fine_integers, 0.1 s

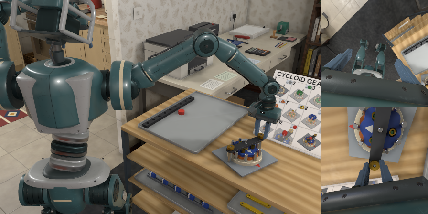R 76 -746 89, -1 0 -100, 61 79 -1, 26. L 351 27 372, 0 0 -100, 0 -100 0, 110. Base. Camera -987 -373 780, 88 2 -47, 2 -100 -1
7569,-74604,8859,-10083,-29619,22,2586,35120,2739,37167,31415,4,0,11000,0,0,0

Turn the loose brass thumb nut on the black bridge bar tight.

7571,-74652,8859,-10069,-29627,43,3590,35103,2755,37186,31413,3,-1,11000,-18,6,-3
